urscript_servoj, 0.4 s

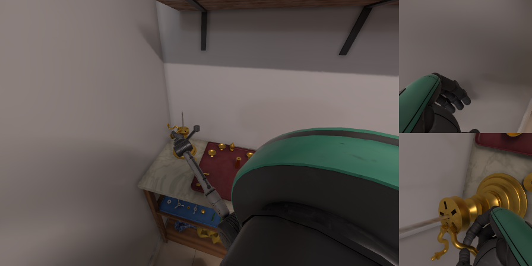R joints 10 4 12 98 -19 -47 160, 591 -410 170, 99 -9 4, -3 -61 -79, 0, tips 18 35 106, 19 55 108, 7 45 63, -10 42 56, -22 42 51. L joints -41 12 0 132 3 -55 6, 268 230 -13, -3 4 -100, -100 5 3, 39, tips 15 -20 124, 21 -74 125, 4 -74 126, -12 -75 122, -28 -76 109. Torso joints 376. Base. Head -46 34. Camera 71 -64 602, 57 -59 -57, -72 -70 1
servoj([0.1705, 0.0662, 0.2163, 1.7164, -0.3357, -0.8268, 2.7904]) # right
rq_move(255) # right
set_thumb([0.018, 0.035, 0.106]) # right
set_index([0.019, 0.055, 0.108]) # right
set_middle([0.007, 0.045, 0.063]) # right
set_ring([-0.010, 0.042, 0.056]) # right
set_little([-0.022, 0.042, 0.051]) # right
servoj([-0.7184, 0.2050, 0.0045, 2.3064, 0.0509, -0.9527, 0.1076]) # left
rq_move(152) # left
set_thumb([0.015, -0.020, 0.124]) # left
set_index([0.021, -0.074, 0.125]) # left
set_middle([0.004, -0.074, 0.126]) # left
set_ring([-0.012, -0.075, 0.122]) # left
set_little([-0.028, -0.076, 0.109]) # left
set_torso([0.376])
set_base([0.000, 0.000, 0.0000])
set_head([-0.7985, 0.5952])

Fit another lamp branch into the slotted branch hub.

servoj([0.1747, 0.0681, 0.2175, 1.7260, -0.3245, -0.8467, 2.7779]) # right
set_thumb([0.019, 0.041, 0.103]) # right
set_index([0.020, 0.049, 0.105]) # right
set_ring([-0.011, 0.043, 0.056]) # right
set_little([-0.022, 0.042, 0.050]) # right
servoj([-0.7193, 0.2054, 0.0052, 2.3069, 0.0518, -0.9520, 0.1075]) # left
set_thumb([0.015, -0.019, 0.124]) # left
set_middle([0.004, -0.074, 0.125]) # left
set_little([-0.027, -0.077, 0.109]) # left
set_base([0.000, 0.000, -0.0004])
